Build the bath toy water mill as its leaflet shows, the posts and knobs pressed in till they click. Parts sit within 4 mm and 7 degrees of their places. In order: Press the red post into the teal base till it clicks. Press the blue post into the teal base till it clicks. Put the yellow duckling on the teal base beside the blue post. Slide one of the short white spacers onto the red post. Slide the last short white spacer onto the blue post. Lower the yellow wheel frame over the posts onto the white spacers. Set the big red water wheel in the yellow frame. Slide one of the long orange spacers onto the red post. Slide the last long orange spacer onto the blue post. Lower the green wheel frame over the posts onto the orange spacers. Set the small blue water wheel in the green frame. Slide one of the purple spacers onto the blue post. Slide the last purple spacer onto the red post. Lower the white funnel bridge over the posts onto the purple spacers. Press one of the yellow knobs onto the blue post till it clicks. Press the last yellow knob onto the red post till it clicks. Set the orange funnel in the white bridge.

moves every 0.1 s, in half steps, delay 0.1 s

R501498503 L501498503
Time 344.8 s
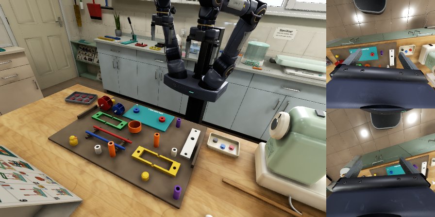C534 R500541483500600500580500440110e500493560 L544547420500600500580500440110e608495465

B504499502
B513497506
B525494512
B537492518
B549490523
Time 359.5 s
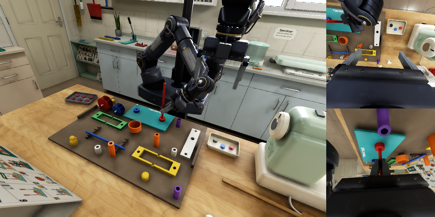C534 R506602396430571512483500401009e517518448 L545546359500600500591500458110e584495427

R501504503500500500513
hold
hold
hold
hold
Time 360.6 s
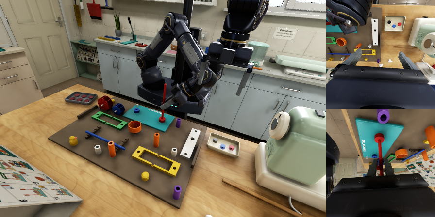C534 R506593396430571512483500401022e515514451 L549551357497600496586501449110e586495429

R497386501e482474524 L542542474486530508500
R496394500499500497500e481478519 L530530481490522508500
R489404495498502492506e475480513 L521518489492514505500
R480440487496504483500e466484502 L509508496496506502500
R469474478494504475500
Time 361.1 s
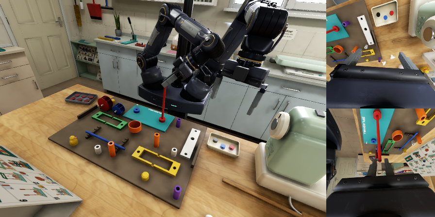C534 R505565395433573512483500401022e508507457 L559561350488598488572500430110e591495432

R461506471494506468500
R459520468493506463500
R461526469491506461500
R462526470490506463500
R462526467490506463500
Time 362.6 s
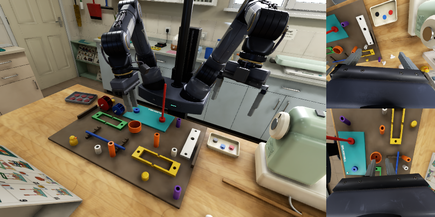C534 R475585367526596491466500406028e459509448 L559561350488598487571500430110e591495432

R460552466485508463500
R458552465484506462500
R458550465484506464500
R462546467485506467500
R467540470486506470500
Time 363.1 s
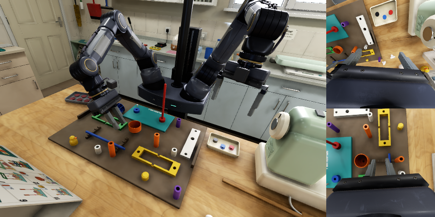C534 R466598358552583478461500408028e444520443 L559561350488598487571500430110e591495432

R476530478488504478500
R482520487492504486500
R493506496
L501498503
hold
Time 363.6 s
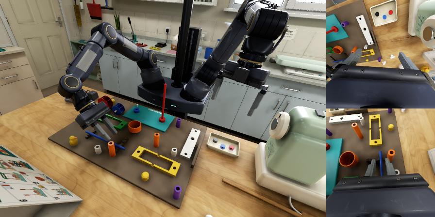C534 R459605352564571470458500409028e435531441 L559561350488598487571500430110e591495432

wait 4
R502500501
hold
hold
hold
R501514503
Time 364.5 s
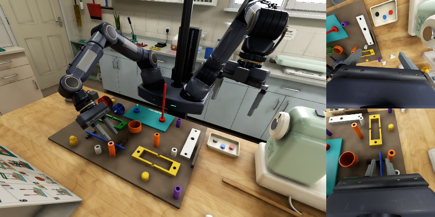C534 R460605352564571470458500409028e435531440 L559561350488598487571500430110e591495432

R501532503498500499500
R502544501
R500544500
R499532502
R499522502500500500500
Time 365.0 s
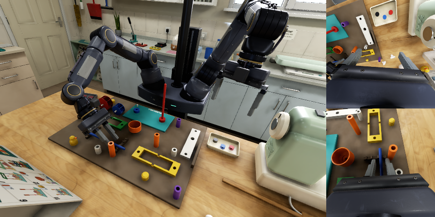C534 R460613352564570470458500409028e434535439 L559561350488598487571500430110e591495432

R501510503
R501504503
hold
R501498503500500500472
hold
hold
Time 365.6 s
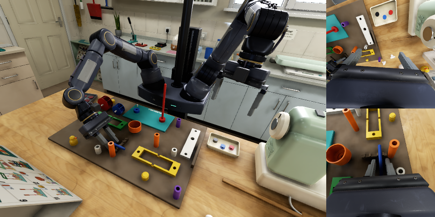C534 R460617352564570470458500409028e433537438 L559561350488598487571500430110e591495432

hold
hold
hold
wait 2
R501472503
R500444507501498503500
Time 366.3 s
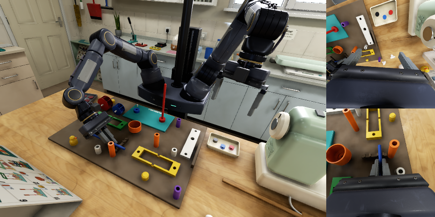C534 R460616352564570470458500409009e434536438 L559561350488598487571500430110e591495432

R505428519504496512500
R508426533509492520500
R510426544513490529500
R511426551515488533500
R513422555514486535500
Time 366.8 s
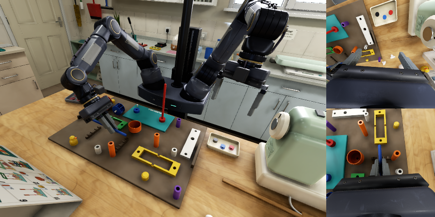C534 R461600358556580477462500407009e440523443 L559561350488598487571500430110e591495432

R511424554514488535500
R511424554513488536500
R511420554512486538500
R511422554510486537500
R510428553510488537500
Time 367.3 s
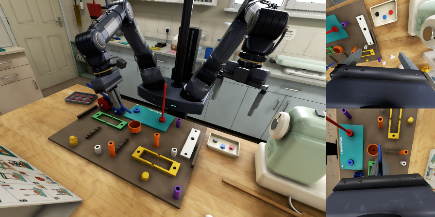C534 R464580372529595491473499404009e454507453 L559561350488598487571500430110e591495432

R510440553510488537500
R510456553510486537500
R510480553507486537500
R508502552507488537500
R509522550506488536500
